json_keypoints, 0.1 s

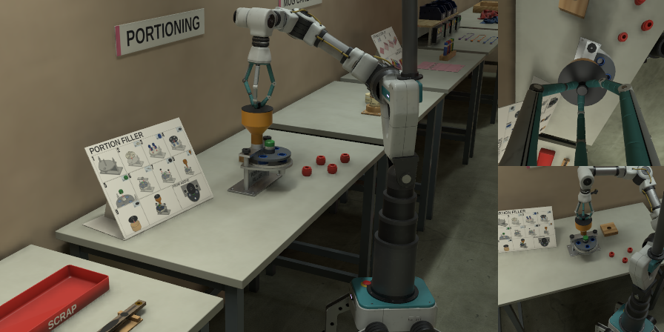R 530 -27 300, 6 2 -100, -74 67 -3, 18, tips 0 -12 199, 14 9 199, -14 8 199. Base. Camera 655 2280 900, -4 -94 -34, -100 4 0
{"arm": {"points": [523.2, -30.2, 420.2, 544.2, -39.9, 301.0, 516.4, -14.8, 300.0], "thumb": [0.0, -12.2, 198.6], "index": [14.4, 9.0, 198.8], "middle": [-13.9, 8.3, 199.0]}, "base": [0.0, 0.0, 0.000]}

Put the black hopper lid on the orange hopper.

{"arm": {"points": [523.6, -31.2, 420.1, 545.8, -42.2, 300.9, 515.3, -14.7, 299.8], "thumb": [0.0, -14.5, 198.7], "index": [15.5, 9.5, 198.9], "middle": [-15.0, 8.3, 199.1]}, "base": [-0.1, 0.0, 0.000]}
